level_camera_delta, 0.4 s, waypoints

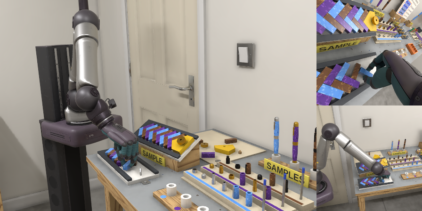R -114 402 988, 0 100 1, 94 0 -35, 3, tips 16 34 124, 16 59 125, 7 45 63, -10 43 56, -22 42 50. Base. Camera 1295, -1 22 98, 100 4 0

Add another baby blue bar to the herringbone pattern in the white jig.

R503502517500500500497t500503499i500497499m500500500r500500500l500500500 B500500500
